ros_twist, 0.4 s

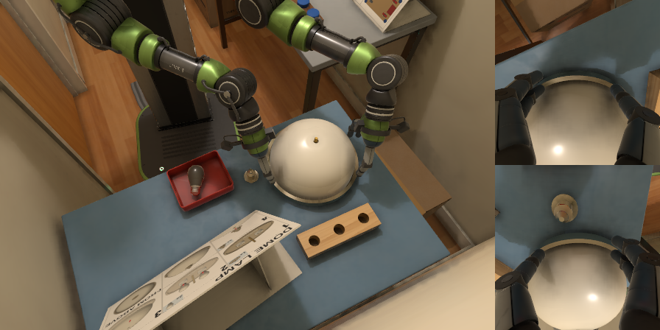R 504 265 53, 1 23 -97, -100 2 -1, 99, tips 0 -59 146, 12 58 147, -12 58 147. L 534 503 50, -2 -10 -100, 97 -23 0, 100, tips 0 59 145, 12 -58 146, -12 -58 147. Base. Camera 933 168 868, -46 5 -89, 20 98 -5

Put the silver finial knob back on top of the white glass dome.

right_twist: {linear: {x: -0.005, y: -0.025, z: 0.125}, angular: {x: 0.06, y: 0.16, z: -0.01}}
right_gripper: {position: 0.100}
right_thumb: {thumb_x: 0.000, thumb_y: 0.000, thumb_z: 0.000}
right_index: {index_x: 0.000, index_y: 0.000, index_z: 0.000}
right_middle: {middle_x: 0.000, middle_y: 0.000, middle_z: 0.000}
left_twist: {linear: {x: 0.000, y: -0.014, z: 0.145}, angular: {x: 0.02, y: 0.00, z: -0.02}}
left_gripper: {position: 0.072}
left_thumb: {thumb_x: 0.000, thumb_y: -0.040, thumb_z: 0.000}
left_index: {index_x: 0.000, index_y: 0.040, index_z: 0.001}
left_middle: {middle_x: 0.000, middle_y: 0.037, middle_z: 0.000}
cmd_vel: {linear: {x: 0.000, y: 0.000}, angular: {z: 0.000}}
